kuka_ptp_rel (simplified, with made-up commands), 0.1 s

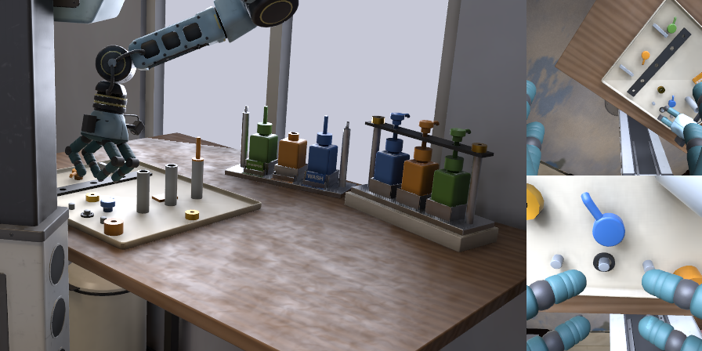R joints 67 31 -121 118 -118 58 37, 211 -67 67, -22 9 -97, -51 -86 3, 33, tips 19 -25 109, 19 25 109, -19 25 109, -19 -25 109. L joints 114 38 -96 95 -70 98 -33, 472 145 453, 0 0 -100, 0 -100 0, 112, tips 19 66 131, 19 -66 131, -19 -66 131, -19 66 131. Torso joints 840. Base. Camera -1075 -464 478, 96 7 -28, 9 -99 6

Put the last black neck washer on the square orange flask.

R: PTP_REL {A1 -0.29, A2 -0.56, A3 -0.18, A4 -0.43, A5 -0.06, A6 -0.13, A7 -0.09}
